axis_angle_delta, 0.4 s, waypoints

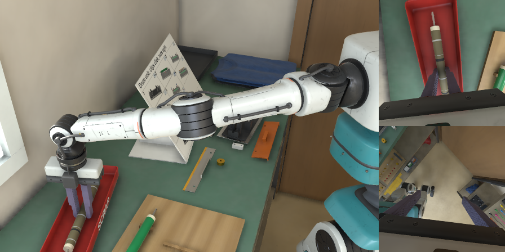R 290 -331 321, 0 0 -100, 0 -100 0, 128. L 161 812 20, 0 0 -100, -35 -94 0, 23. Base. Camera -620 752 782, 80 -24 -55, -28 -96 1

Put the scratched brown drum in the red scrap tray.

left position: 0.0 0.0 -0.1; rotation: 0.12 0.14 -0.98 0.1; gripper: 4.0
base: 0.0 0.0 0.0
